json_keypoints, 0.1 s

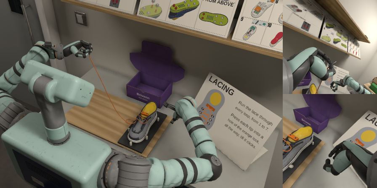R 539 -155 153, -20 33 -92, 98 2 -21, 3, tips 15 28 90, 15 51 92, 5 36 63. L 388 168 518, 2 -98 -19, -98 2 -20, 0, tips 15 -32 91, 16 -43 92, 6 -38 53. Base. Camera -366 -492 1150, 66 37 -65, 49 -87 0
{"right": {"points": [563.0, -195.3, 263.2, 527.7, -155.7, 155.0, 549.8, -155.2, 150.3], "thumb": [14.9, 28.3, 90.3], "index": [14.9, 50.9, 92.3], "middle": [5.5, 36.2, 62.5]}, "left": {"points": [385.7, 285.9, 540.8, 378.5, 168.3, 516.0, 398.1, 167.9, 520.0], "thumb": [15.0, -31.8, 90.5], "index": [15.9, -43.4, 92.2], "middle": [5.7, -37.9, 52.7]}, "base": [0.0, 0.0, 0.000]}

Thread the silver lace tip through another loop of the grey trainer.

{"right": {"points": [563.3, -195.6, 263.4, 528.0, -155.9, 155.2, 550.1, -155.4, 150.5], "thumb": [14.1, 28.7, 90.3], "index": [14.5, 50.7, 92.1], "middle": [5.4, 36.3, 62.7]}, "left": {"points": [373.6, 327.8, 530.0, 369.6, 212.2, 496.5, 389.2, 212.1, 500.6], "thumb": [17.0, -43.7, 83.6], "index": [18.8, -32.4, 84.2]}, "base": [0.0, -0.1, 0.000]}
